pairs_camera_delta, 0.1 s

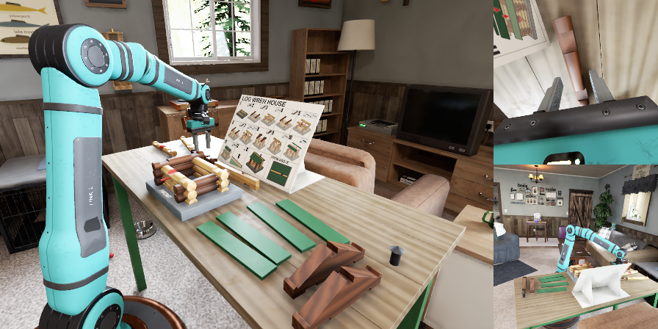R -192 -76 1157, 2 93 37, -77 25 -59, 47. Camera 405, -2 -93 -37

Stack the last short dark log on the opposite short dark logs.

position x=+0 y=+3 z=+3 rotation rx=-0.1 ry=-0.5 rz=-0.2
